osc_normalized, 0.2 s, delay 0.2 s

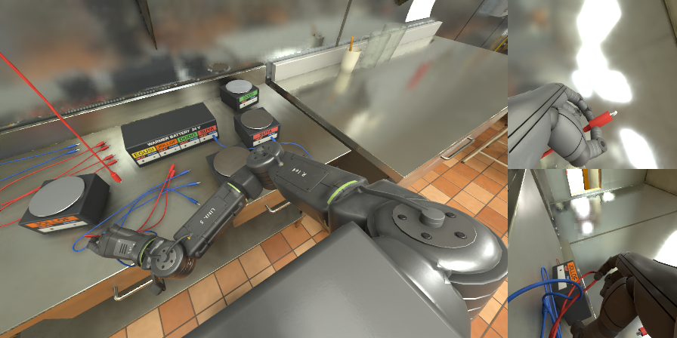R 424 185 85, 74 26 -61, 24 76 61, 42, tips 13 2 98, 13 77 100, 5 36 63, -8 34 56, -18 32 50. L 535 108 932, 38 -81 46, -84 -50 -19, 2, tips 16 -29 90, 16 -49 92, 5 -38 53, -8 -36 47, -18 -35 43. Base. Head -30 51. Camera 119 -37 554, 54 -32 -78, -51 -86 0

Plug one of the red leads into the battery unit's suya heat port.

[0.000, 0.000, 0.000, 0.000, 0.000, 0.000, -0.04, 0.000, 0.000, 0.000, 0.000, 0.000, 0.000, 0.000, 0.000, 0.000, 0.000, 0.000, 0.000, 0.000, 0.000, 0.000, 0.000, 0.000, 0.000, 0.000, 0.000, 0.000, 1.00, 0.000, 0.000, 0.000, 0.000, 0.000, 0.000, 0.000, 0.000, 0.000, 0.000, 0.000, 0.000, 0.000, 0.000, 0.000, 0.000, 0.000, 0.000, 0.000, 0.000]
